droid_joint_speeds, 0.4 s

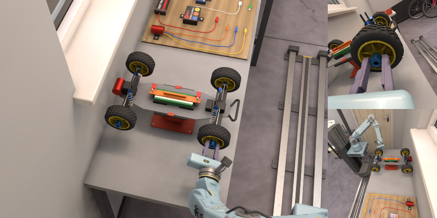R joints -32 56 -41 123 -96 69 -19, 474 -188 126, -1 -100 0, -97 1 -25, 23. Torso joints 495. Base. Camera 473 459 1301, 14 -54 -83, -97 -23 -2

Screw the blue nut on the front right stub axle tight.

[0.07, 0.04, 0.08, -0.06, -0.03, 0.08, 1.86, 0.81, 0.000, 0.000, 0.000, 0.000]
